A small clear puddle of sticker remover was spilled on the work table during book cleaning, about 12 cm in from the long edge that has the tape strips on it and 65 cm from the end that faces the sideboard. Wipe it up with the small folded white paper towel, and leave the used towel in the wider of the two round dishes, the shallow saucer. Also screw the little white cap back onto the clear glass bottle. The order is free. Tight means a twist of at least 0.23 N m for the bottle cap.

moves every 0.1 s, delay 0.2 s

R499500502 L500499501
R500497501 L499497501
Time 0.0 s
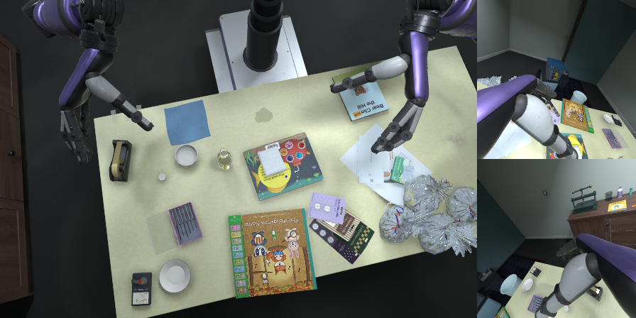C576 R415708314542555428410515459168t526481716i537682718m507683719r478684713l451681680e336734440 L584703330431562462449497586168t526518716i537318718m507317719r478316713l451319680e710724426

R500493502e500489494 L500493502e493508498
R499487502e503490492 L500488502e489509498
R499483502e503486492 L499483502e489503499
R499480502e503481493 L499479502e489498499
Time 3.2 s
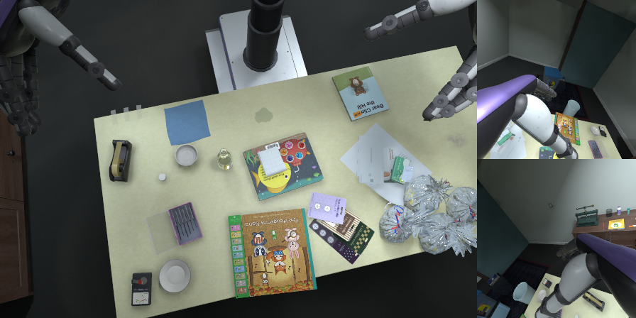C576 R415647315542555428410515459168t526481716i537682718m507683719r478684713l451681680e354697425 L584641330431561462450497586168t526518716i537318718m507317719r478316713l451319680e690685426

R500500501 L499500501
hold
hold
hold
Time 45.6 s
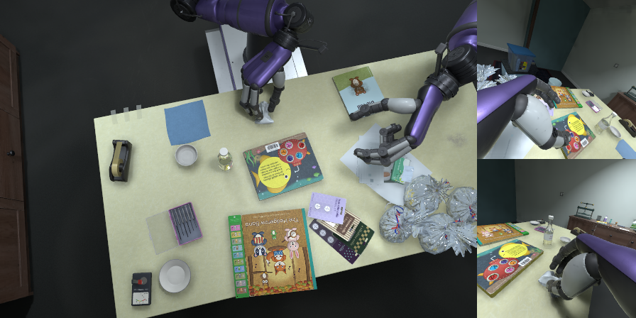C576 R527779367505587451413480455033t526552717i542611719m511611719r483570616l462568604e453760477 L598735328415553497496500600095t527478717i541357720m511357719r483430615l463432604e718700473

hold
hold
R499502501t500503500i500498500m500498500
R498505501i500499500r500500499l501500499
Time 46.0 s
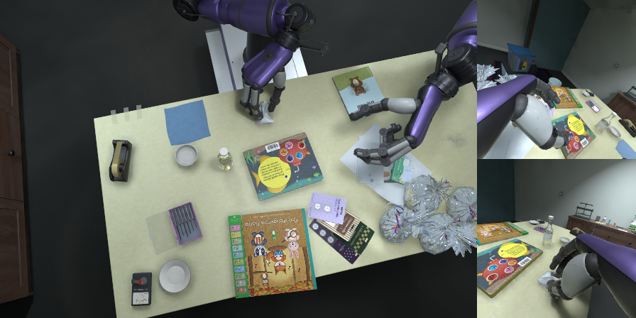C576 R527779367504588453413480455033t526552717i542611719m511611719r483570616l462568604e455760478 L598735328415553497496500600095t527478717i541357720m511357719r483430615l463432604e718700473

Ri500498500m500497500r500501500l501500500
Rt500504500i500496500m500495500
Rm500495500
Rt500504500i500496500m500495500
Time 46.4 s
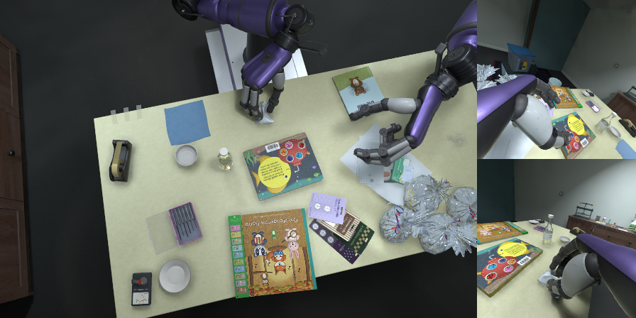C576 R526780367504588452413479455028t527555717i542609719m511609719r483570615l463568604e455760478 L598735328415553497496500600095t527478717i541357720m511357719r483430615l463432604e718700473

Rt500503500i500496500m500495500
Rt500503500i500496500m500495500
Rt499503500i500495500m500495500
Rt499504500i500495500m500495500
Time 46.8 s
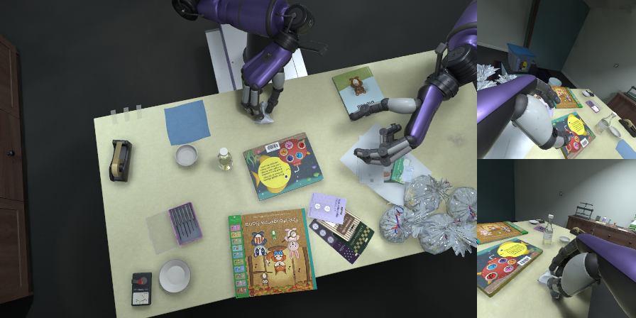C576 R526780367504588452413479455017t527560717i542603719m511602719r483571616l463569604e455760478 L598735328415553497496500600095t527478717i541357720m511357719r483430615l463432604e718700473

Ri500495500m500495500
Rt500504500i500495500m500495500
Rt500504500i500495500m500495500
Rt500504500i500495500m500495500
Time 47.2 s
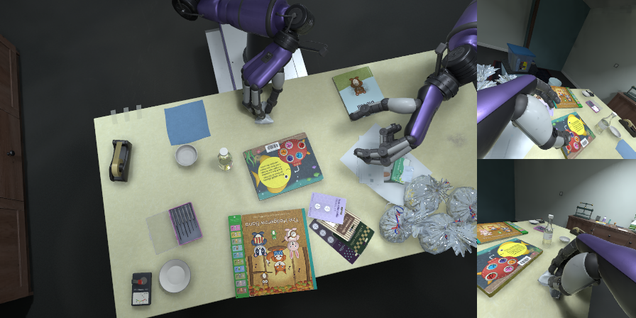C576 R526780367504588452413479455007t526564717i542597719m511596719r483571616l463569604e455760478 L598735328415553497496500600095t527478717i541357720m511357719r483430615l463432604e718700473

Rt500504500i500495500m500495500
Rt500504500i500495500m500495500
Rt500504500i500495500
Rt500506500
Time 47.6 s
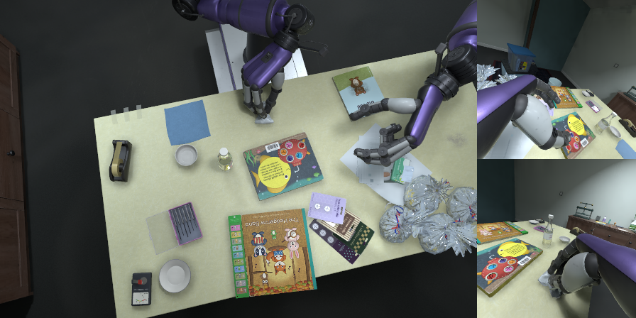C576 R526780367504588452413479455000t526568718i542591720m511590720r483571616l463569604e455760478 L598735328415553497496500600095t527478717i541357720m511357719r483430615l463432604e718700473

Rt500504500
Rt501513496i498494498m499492496r500500497l500500498
Rt502523491i497489496m498487493r500500495l501500496
Rt503531488i496486494m498484491r500500495l501501495
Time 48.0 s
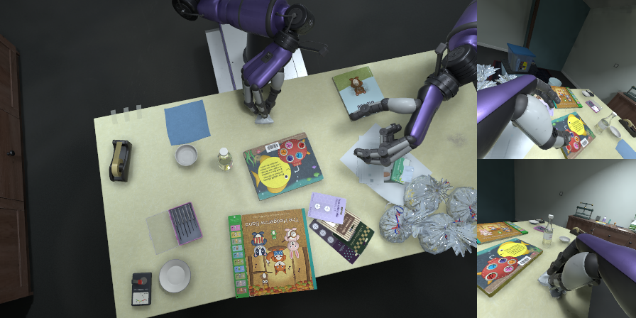C576 R526780367504588452413479455000t526569719i542588720m511590721r483571616l463569604e455760478 L598735328415553497496500600095t527478717i541357720m511357719r483430615l463432604e718700473

Rr500500495l501501496
Ri496489495r500500495l501501496
Rr499501495l501501496
Rr499501495l501501496
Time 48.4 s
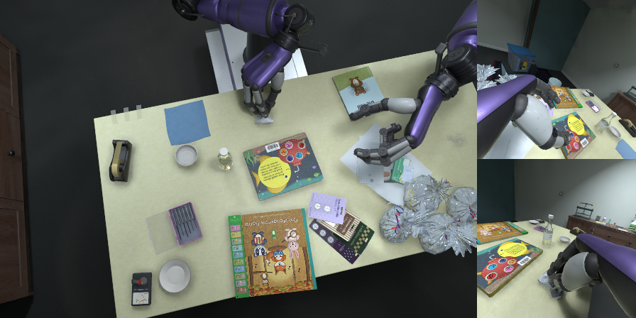C576 R526780367504588452413479455000t526570718i542585719m511590720r483571609l463570598e455760478 L598735328415553497496500600095t527478717i541357720m511357719r483430615l463432604e718700473

Rt503528490r499501495l500501496
R500501500498499500500t502526491i497491496m499486493r500501495l500501496
R501503499495499499500t502524492i497492497m499487494r500501495l500501496
R501505498493498499500t502522492i498492497r500502496l500501497
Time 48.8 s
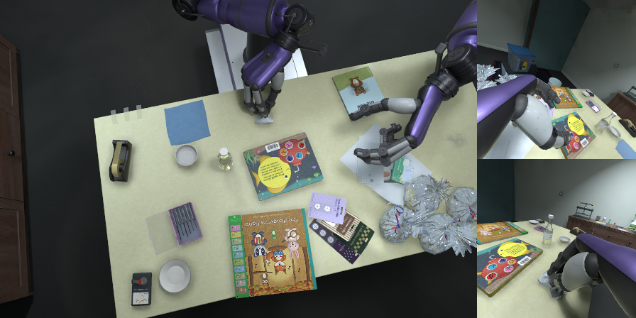C576 R526780367504588452413479455000t526570718i541585719m511590720r483571603l463571593e455760478 L598735328415553497496500600095t527478717i541357720m511357719r483430615l463432604e718700473

R501506498492498499500i498492497m499488494l500502498
R502504500t502521493r499503498l500501499
R504501503t502520493
R504499505i498493497m499489494r499502499
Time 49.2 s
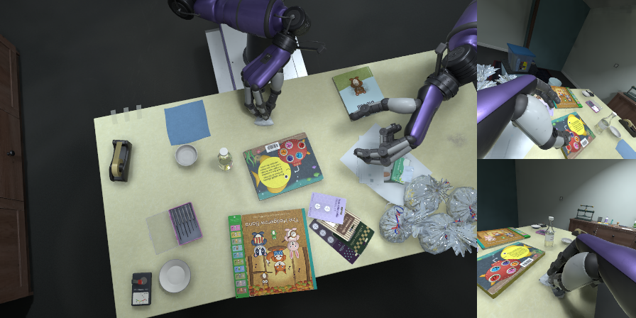C576 R527782365506583444414476455000t527570718i541586719m511590721r483573599l462573589e450761480 L598735328415553497496500600095t527478717i541357720m511357719r483430615l463432604e718700473

R502499507
R499499508
R497499507t501519494e498500495
R495500506
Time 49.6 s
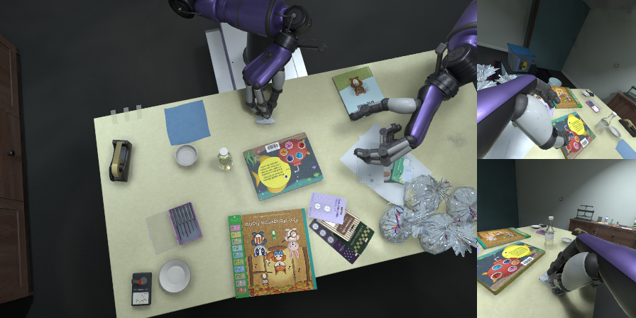C576 R528782367506583444414476455000t527570718i542586719m511590721r482575598l461573589e451761481 L598735328415553497496500600095t527478717i541357720m511357719r483430615l463432604e718700473

R493500503
R491499500
R491499497
R493499494
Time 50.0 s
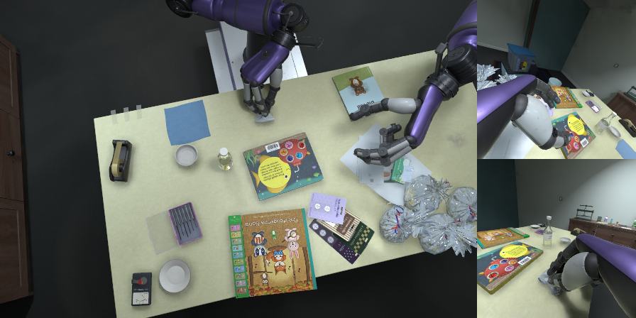C576 R526782369506582444414476455000t527570718i542586719m511590721r482575598l461573589e448761482 L598735328415553497496500600095t527478717i541357720m511357719r483430615l463432604e718700473

R496500492499500500500
R501500491
R505499491
R509498494
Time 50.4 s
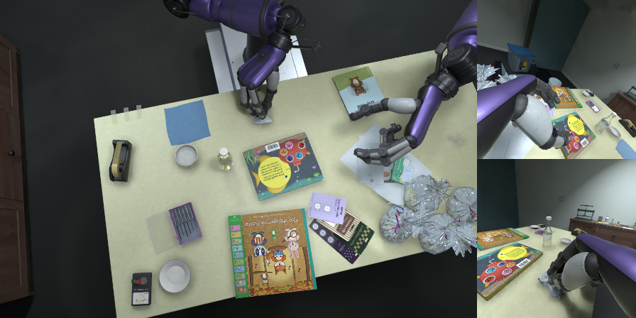C576 R524782366507582444414476455000t527570718i542586719m511590721r482575598l461573589e446761481 L598735328415553496496500600095t527478717i541357720m511357719r483430615l463432604e718700473

R511499497
R511499503e514500490
R511499507e512500492
R508499511
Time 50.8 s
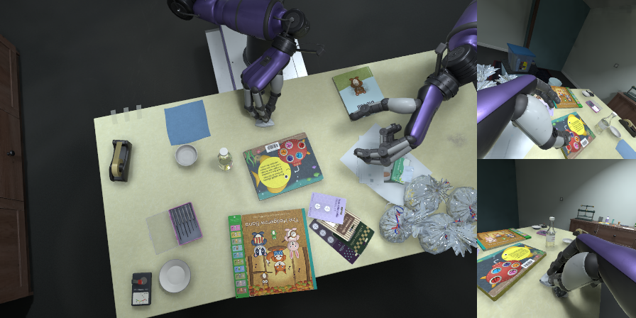C576 R527782363506582443414476455000t527570718i542586719m511590721r482575598l461573589e450761479 L598735328415553497496500600095t527478717i541357720m511357719r483430615l463432604e718700473

R504499513
R498500514
R493500513
R488500509
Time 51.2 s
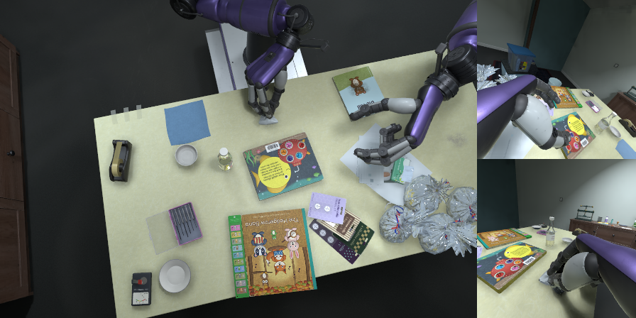C576 R530782367506582443414476456000t527570718i542586719m511591721r482575598l461573589e452761480 L598735328415553497496500600095t527478717i541357720m511357719r483430615l463432604e718700473

R486499505
R485500499e492500493
R487500494e494500488
R490500488
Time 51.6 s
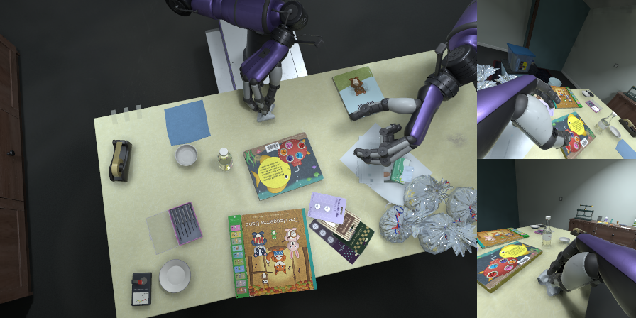C576 R526782371507582443414476455000t527570718i542586719m511590721r482575598l461573589e447761484 L598735328415553497496500600095t527478717i541357720m511357719r483430615l463432604e718700473

R495499486
R502499486
R508499487
R513498491
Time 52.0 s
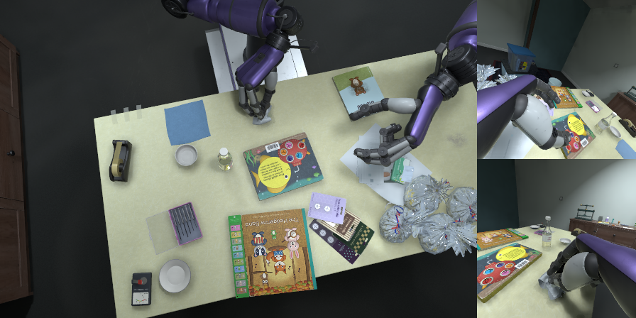C576 R522782365507582444414476455000t527570718i542586719m511591721r482575598l461573589e444761481 L598735328415553496496500600095t527478717i541357720m511357719r483430615l463432604e718700473

R516498496
R516499504e518499490
R515499510e515499494
R510499515e510499500
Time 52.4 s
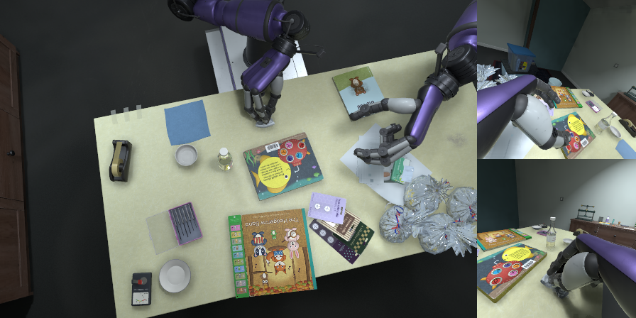C576 R528782362506582444414476455000t527570718i542586719m511591721r482575598l461573589e450761478 L598735328415553497496500600095t527478717i541357720m511357719r483430615l463432604e718700473

R505500518e504500503
R498499518
R490500516
R485500512
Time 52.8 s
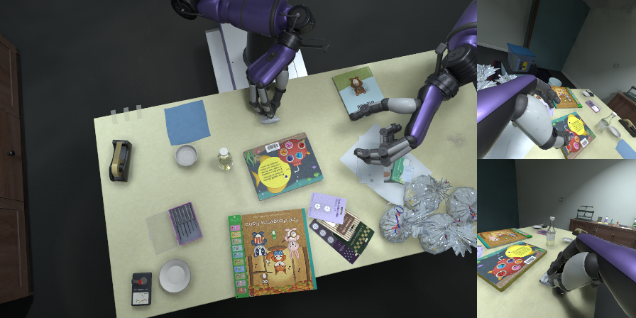C576 R532782368506582443414475456000t527570718i542586719m511590721r482575598l461573589e453761480 L598735328415553497496500600095t527478717i541357720m511357719r483430615l463432604e718700473

R482500506
R482500498
R484499491e492499488
R488499485e498500483
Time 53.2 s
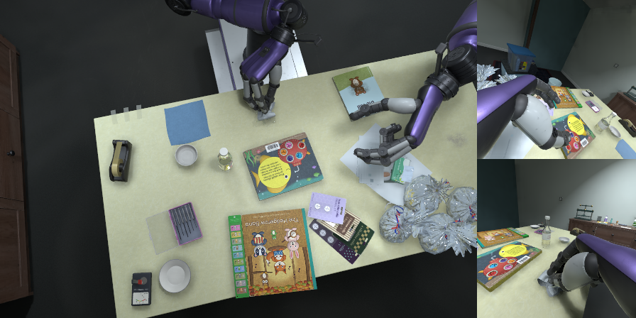C576 R526782372507582443414476455000t527570718i542586719m511590721r482575598l461573589e447761484 L598735328415553497496500600095t527478717i541357720m511357719r483430615l463432604e718700473

R494499482e505500482
R502500483e513500481
R509498485e518500481
R516498490e522500483
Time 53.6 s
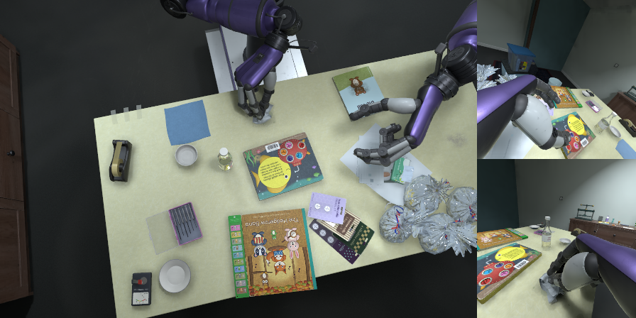C576 R521783365507582444414476455000t527570718i542586719m511591721r482575598l461573589e443761481 L597735328415553496496500600095t527478717i541357720m511357719r483430615l463432604e718700473

R519499496
R519499505
R517499512
R511499517
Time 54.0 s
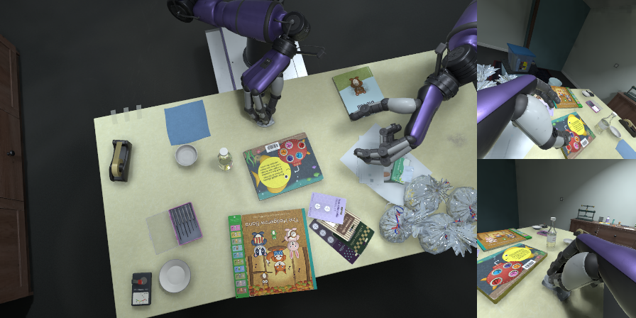C576 R528782361506582443414476456000t527570718i542586719m511591721r482575598l461573589e450761477 L598735328415553496496500600095t527478717i541357720m511357719r483430615l463432604e718700473

R504499520
R496499520e495500504
R490500517
R484501511
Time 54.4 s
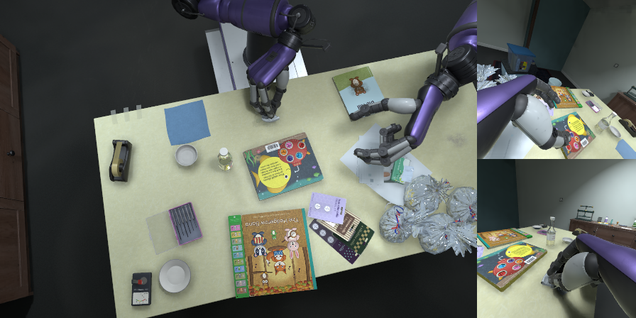C576 R532782368506582443414476456000t527570718i542586719m511590721r482575598l461573589e454761480 L598735328415553497496500600095t527478717i541357720m511357719r483430615l463432604e718700473

R481500505
R481500497
R484500491
R489500485e499500483
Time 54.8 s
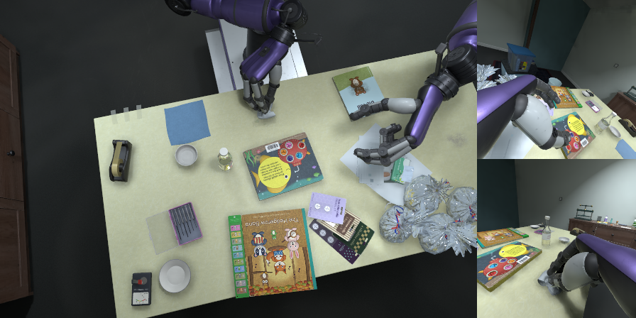C576 R525782372507582443414476455000t527570718i542586719m511590721r482575598l461573589e447761484 L598735328415553497496500600095t527478717i541357720m511357719r483430615l463432604e718700473

R495498483e505500479
R503499483e513500480
R509499486e518500482
R514498491e521499484
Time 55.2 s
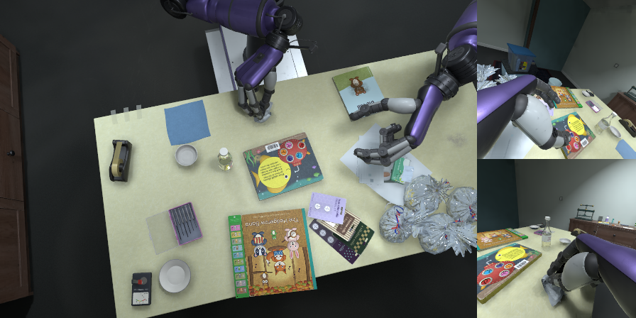C576 R521782365507582444414476455000t527570718i542586719m511591721r482575598l461573589e443761481 L598735328415553496496500600095t527478717i541357720m511357719r483430615l463432604e718700473

R518498497
R518499505
R515499511
R509500516
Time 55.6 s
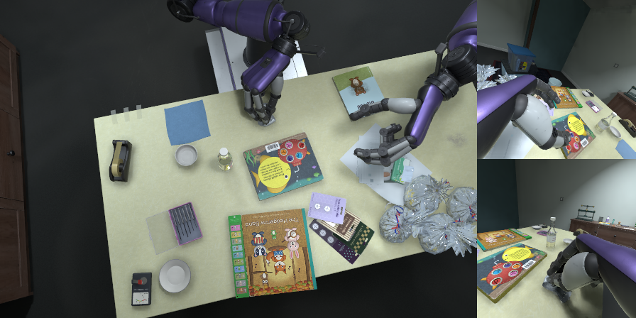C576 R528782361506582444414476455000t527570718i542586719m511591721r482575598l461573589e450760477 L598735328415553497496500600095t527478717i541357720m511357719r483430615l463432604e718700473

R504500517
R501499511
hold
hold
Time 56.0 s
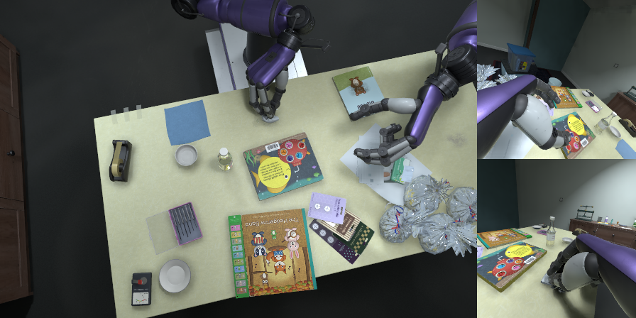C576 R532782368506582443414476456000t527570718i542586719m511591721r482575598l461573589e453761480 L598735328415553497496500600095t527478717i541357720m511357719r483430615l463432604e718700473

hold
hold
hold
R500500502
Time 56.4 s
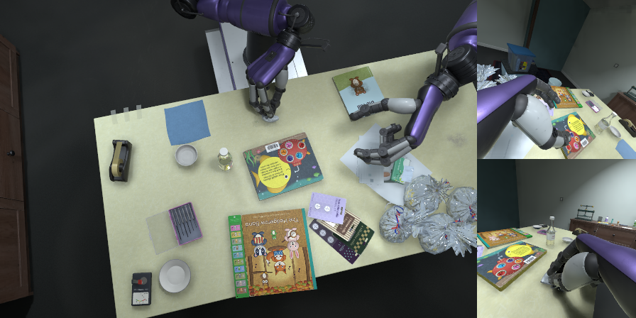C576 R532782368506582443414476455000t527570718i542586719m511591721r482575598l461573589e453761481 L598735328415553497496500600095t527478717i541357720m511357719r483430615l463432604e718700473

hold
hold
hold
hold
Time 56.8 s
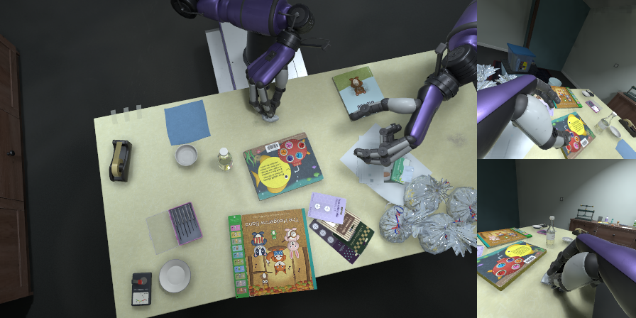C576 R532782368506582443414476455000t527570718i542586719m511591721r482575598l461573589e453761481 L598735328415553497496500600095t527478717i541357720m511357719r483430615l463432604e718700473

R495500506e498500494
R490499512
R486499511
R484499505
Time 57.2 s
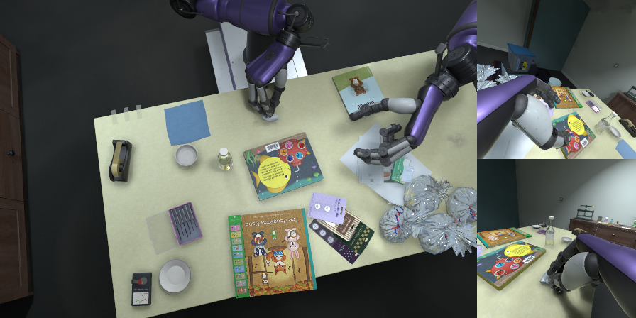C576 R530782369506582443414476455000t527570718i542586719m511591721r482575598l461573589e452761481 L598735328415553497496500600095t527478717i541357720m511357719r483430615l463432604e718700473

R484500497
R486500492
R491500488
R496499486e505500482
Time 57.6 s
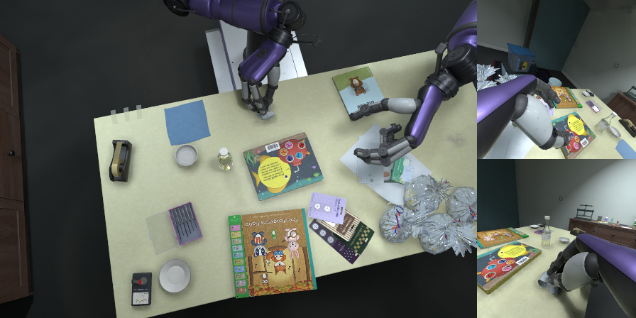C576 R524782370507582443414476455000t527570718i542586719m511591721r482575598l461573589e445761483 L598735328415553497496500600095t527478717i541357720m511357719r483430615l463432604e718700473

R503499487e511500480
R508499488
R512498493
R514498498t501513496i498496499m499491496r500501499
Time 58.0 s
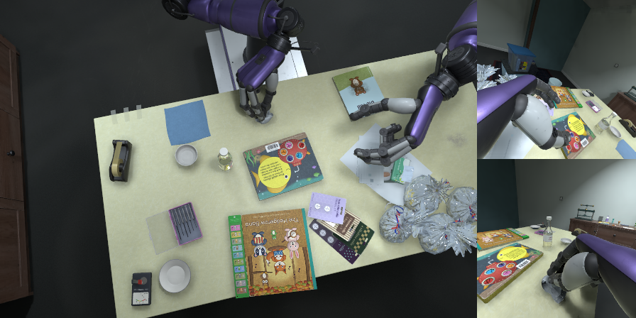C576 R523783364507582444414476455000t527570718i542586719m511590721r482575598l461573589e444761480 L598735328415553496496500600095t527478717i541357720m511357719r483430615l463432604e718700473

R513499504t501515495i498495498m499490495
R511499509t501517494i498494498
R507499513t501518494i498493497m499489495
R502500514
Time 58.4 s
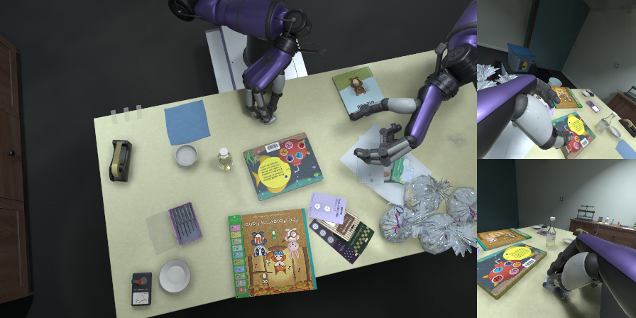C576 R528782363506582443414476456000t526570718i541586719m511590721r482575598l461573589e451761478 L598735328415553496496500600095t527478717i541357720m511357719r483430615l463432604e718700473

R497500513t502519494e498500499
R493500511
R490500507
R488499503
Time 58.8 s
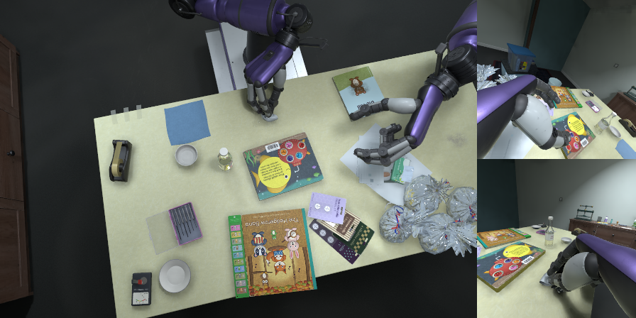C576 R529782369506582443414476456000t526570718i541586719m510590721r482575598l461573589e451761481 L598735328415553497496500600095t527478717i541357720m511357719r483430615l463432604e718700473

R488499498
R490500495
R493500492
R497499490
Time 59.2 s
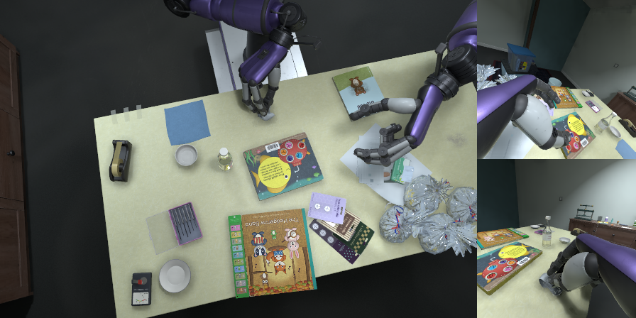C576 R525782369507582443414476455000t526570718i541586719m510590721r482575598l461573589e446761482 L598735328415553497496500600095t527478717i541357720m511357719r483430615l463432604e718700473

R502499490
R506499492e512499484
R509499496t501516495i498494498m500490495
R509497499t501514495i498495498
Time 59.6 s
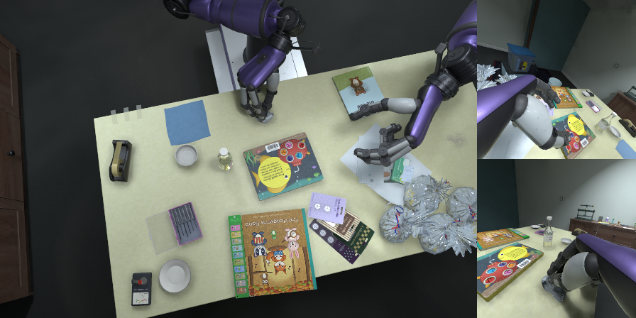C576 R524783365507582444414476455000t526570718i541586719m510590721r482575598l461573589e446761480 L598735328415553496496500600095t527478717i541357720m511357719r483430615l463432604e718700473

R506487501t501516495i498494498
R502473500t501517494
R499465494499499499500t501518494m499489495e509499482
R498463487t501519493i498493497e509498476
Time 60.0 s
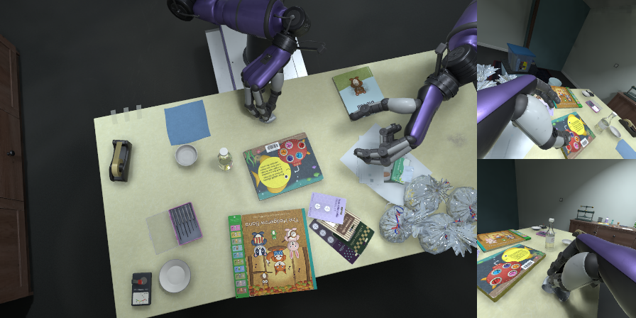C576 R527780364506582443414475456000t527570718i541586719m511590721r482575598l461573589e450761478 L598735328415553497496500600095t527478717i541357720m511357719r483430615l463432604e718700473

R498466482498500499500e511498474
R499469480e512497474
R499476484t501519494
R499483489498500500500
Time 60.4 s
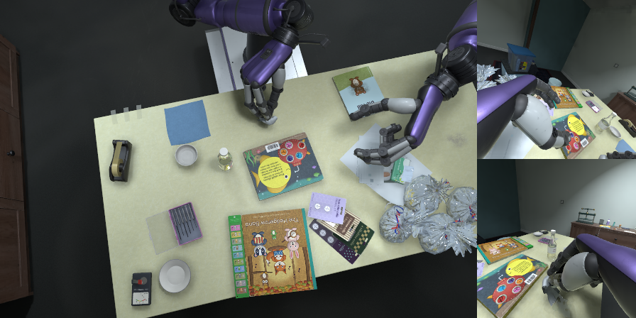C576 R527764358508581442414476455000t527570718i541585719m511590721r482575598l461573589e452760472 L598735328415553497496500600095t527478717i541357720m511357719r483430615l463432604e718700473

R499491496
hold
hold
hold
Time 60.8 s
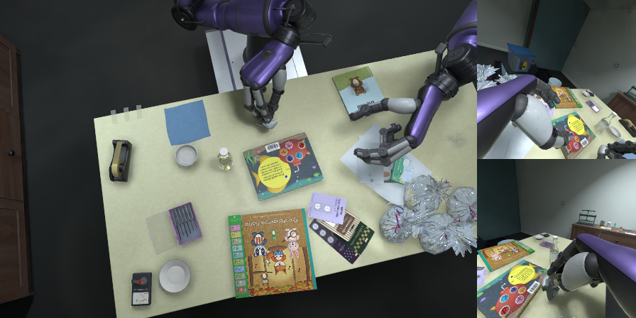C576 R526758353508581442414476455000t527570718i541586719m511590721r482575598l461573589e455759467 L598735328415553497496500600095t527478717i541357720m511357719r483430615l463432604e718700473

hold
hold
hold
hold
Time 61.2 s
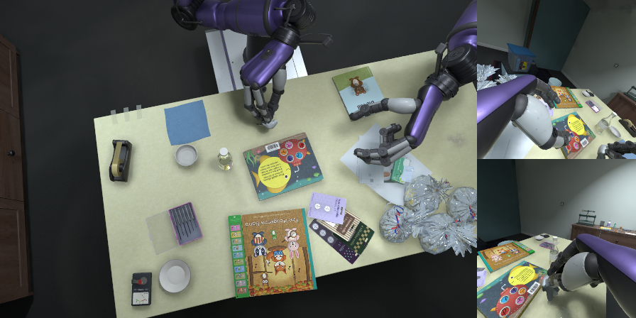C576 R526758353508580441414476455000t527570718i541586719m511590721r482575598l461573589e454759467 L598735328415553497496500600095t527478717i541357720m511357719r483430615l463432604e718700473

hold
hold
hold
hold
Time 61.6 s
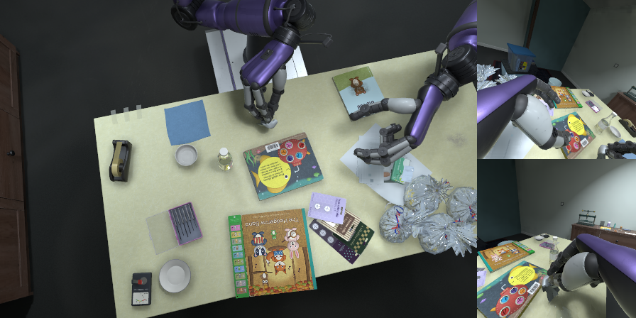C576 R526758353508580441414476455000t527570718i541586719m511590721r482575598l461573589e454759467 L598735328415553497496500600095t527478717i541357720m511357719r483430615l463432604e718700473

hold
hold
hold
hold
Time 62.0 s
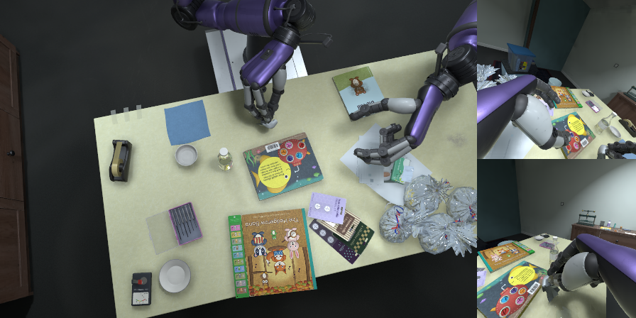C576 R526758353508580441414476455000t527570718i541586719m511590721r482575598l461573589e454759467 L598735328415553497496500600095t527478717i541357720m511357719r483430615l463432604e718700473

hold
hold
hold
hold
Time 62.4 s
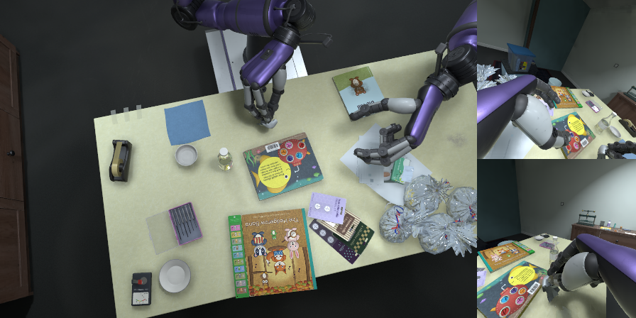C576 R526758353508580441414476455000t527570718i541586719m511590721r482575598l461573589e454759467 L598735328415553497496500600095t527478717i541357720m511357719r483430615l463432604e718700473

hold
hold
hold
hold
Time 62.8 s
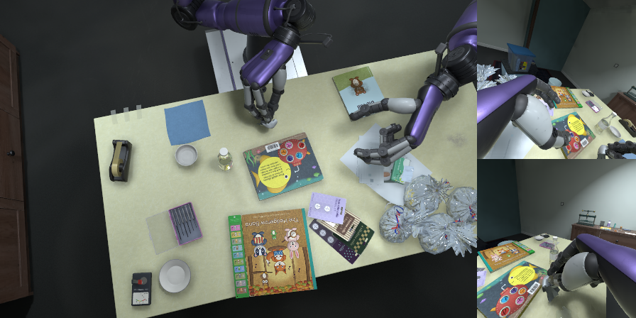C576 R526758353508580441414476455000t527570718i541586719m511590721r482575598l461573589e454759467 L598735328415553497496500600095t527478717i541357720m511357719r483430615l463432604e718700473

hold
hold
hold
hold
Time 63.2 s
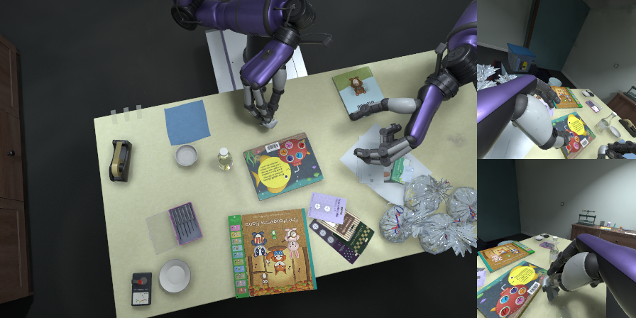C576 R526758353508580441414476455000t527570718i541586719m511590721r482575598l461573589e454759467 L598735328415553497496500600095t527478717i541357720m511357719r483430615l463432604e718700473

hold
hold
hold
hold
